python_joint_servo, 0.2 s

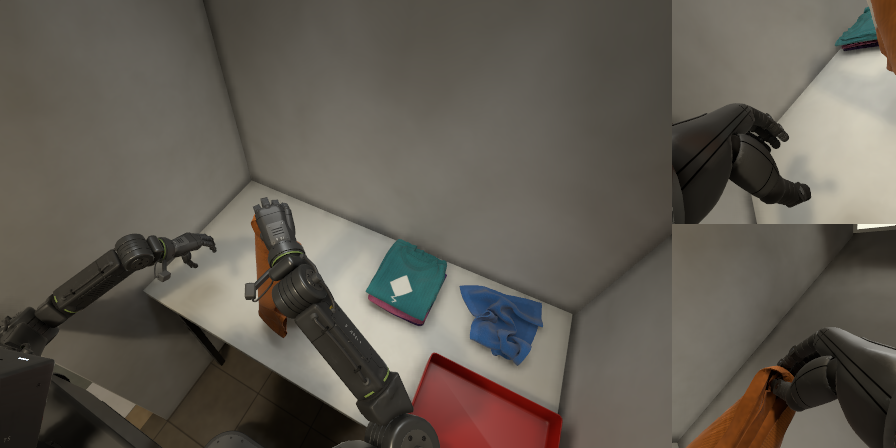R joints 69 38 -52 119 42 -35 38, 531 21 520, 52 63 -58, 37 44 82, 0, tips 15 38 102, 19 50 106, 4 48 106, -11 42 102, -23 44 92. L joints 8 50 -9 119 43 -62 15, 509 279 213, 20 -6 -98, -94 25 -21, 52, tips 12 -7 105, 18 -72 105, 3 -72 105, -11 -72 102, -23 -71 93. Torso joints 821. Base. Camera 202 -333 1069, 54 31 -78, 48 -88 -1
right.servo_j([1.200, 0.662, -0.910, 2.077, 0.729, -0.615, 0.662])
right.gripper.move(0.000)
right.move_thumb(0.015, 0.038, 0.102)
right.move_index(0.019, 0.050, 0.106)
right.move_middle(0.004, 0.048, 0.106)
right.move_ring(-0.011, 0.042, 0.102)
right.move_little(-0.023, 0.044, 0.092)
left.servo_j([0.141, 0.872, -0.155, 2.085, 0.742, -1.076, 0.269])
left.gripper.move(0.052)
left.move_thumb(0.012, -0.007, 0.105)
left.move_index(0.018, -0.072, 0.105)
left.move_middle(0.003, -0.072, 0.105)
left.move_ring(-0.011, -0.072, 0.102)
left.move_little(-0.023, -0.071, 0.093)
torso.move(0.821)
base.move(0.000, 0.000, 0.000)

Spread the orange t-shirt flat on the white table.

right.move_thumb(0.015, 0.051, 0.095)
right.move_index(0.017, 0.036, 0.100)
right.move_middle(0.004, 0.042, 0.102)
left.move_thumb(0.013, -0.007, 0.105)
left.move_middle(0.003, -0.073, 0.105)
left.move_little(-0.023, -0.074, 0.092)
